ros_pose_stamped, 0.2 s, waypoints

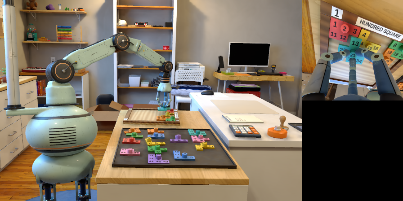R 142 -633 791, 0 1 -100, -85 52 1, 16, tips 0 -16 146, 15 8 147, -12 7 146. Base. Camera -1521 -6 1197, 93 -30 -21, -30 -95 2
pose: {position: {x: 0.1419, y: -0.6328, z: 0.7912}, orientation: {x: -0.489, y: 0.872, z: 0.006, w: 0.003}}
gripper: {position: 0.0159}
thumb: {thumb_x: 0.0000, thumb_y: -0.0164, thumb_z: 0.1462}
index: {index_x: 0.0150, index_y: 0.0084, index_z: 0.1465}
middle: {middle_x: -0.0122, middle_y: 0.0073, middle_z: 0.1461}
base: {forward: 0.0000, left: 0.0000, turn_left: 0.000}

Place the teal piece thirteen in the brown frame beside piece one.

pose: {position: {x: 0.1517, y: -0.6352, z: 0.7852}, orientation: {x: -0.465, y: 0.886, z: 0.002, w: 0.004}}
gripper: {position: 0.0016}
thumb: {thumb_x: 0.0000, thumb_y: -0.0104, thumb_z: 0.1435}
index: {index_x: 0.0065, index_y: 0.0031, index_z: 0.1422}
middle: {middle_x: -0.0062, middle_y: 0.0041, middle_z: 0.1431}
base: {forward: -0.0004, left: 0.0001, turn_left: 0.000}
